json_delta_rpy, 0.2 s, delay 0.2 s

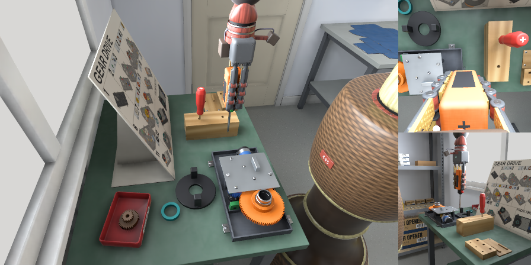R 482 -137 227, 0 1 -100, -5 -100 -1, 41. Base. Camera 685 394 617, -15 -71 -69, -98 19 2

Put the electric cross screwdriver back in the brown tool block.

{"arm": {"position": {"x": -5.0, "y": -36.0, "z": -4.3}, "grip": 0.24}}
